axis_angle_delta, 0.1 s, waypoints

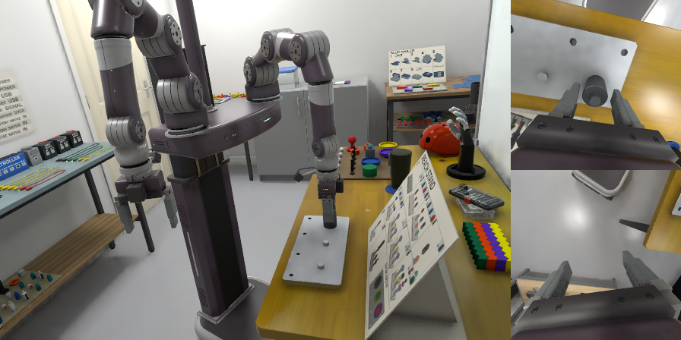R 174 -445 981, 0 -1 -100, 78 62 0, 94. L 375 40 803, 1 0 -100, -34 94 -1, 58. Base. Camera 837 -824 1364, -61 70 -37, 79 60 -13

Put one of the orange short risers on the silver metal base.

right position: 0.0 0.1 0.0; rotation: -0.69 -0.72 0.11 0.1
left position: -0.2 0.6 3.6; rotation: 0.03 -0.50 -0.87 0.3
base: 0.1 -0.1 -0.1
